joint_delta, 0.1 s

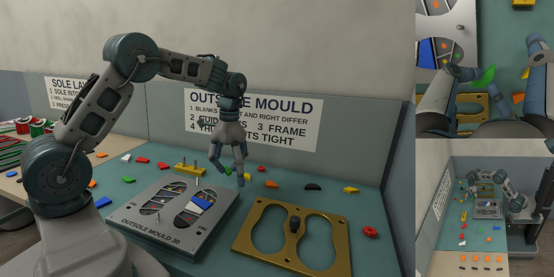R joints -63 90 33 79 0 67 18, 538 -56 93, 0 0 -100, 71 -71 0, 17, tips 0 -18 156, 97 0 156, 0 19 156, -98 0 155. Torso joints 519. Base. Camera -133 -315 450, 84 42 -34, 44 -90 0

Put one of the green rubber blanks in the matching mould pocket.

R446511464556505485344486t500506498i500500500m500491496r500500500 B500500500
